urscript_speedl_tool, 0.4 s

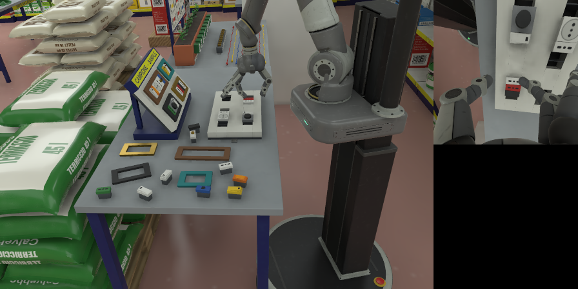R 109 677 1416, 6 100 -1, -100 6 7, 54, tips 0 -39 175, 30 125 157, 0 38 179, -30 120 161. Base. Camera 773, -4 55 84, 100 7 0

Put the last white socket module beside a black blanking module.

speedl(in_tool([0.250, 0.063, -0.002, -0.07, -0.03, -0.19]), a=5)
rq_move(163)
set_thumb([0.000, 0.000, 0.000])
set_index([0.000, 0.000, 0.000])
set_middle([0.000, 0.000, 0.000])
set_ring([0.000, 0.003, -0.005])
set_base([0.000, 0.000, 0.000])
